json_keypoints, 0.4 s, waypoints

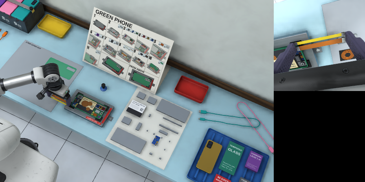R 599 102 57, 0 -1 -100, 0 100 -1, 98. Base. Camera -30 -568 1627, 46 20 -86, 46 -89 4
{"arm": {"points": [599.4, 103.2, 176.8, 598.7, 43.6, 57.2, 599.1, 161.2, 56.4]}, "base": [0.0, 0.0, 0.000]}

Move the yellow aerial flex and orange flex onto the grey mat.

{"arm": {"points": [583.5, 186.5, 158.5, 583.0, 129.5, 38.9, 582.5, 241.7, 38.1]}, "base": [-0.2, -0.3, 0.000]}
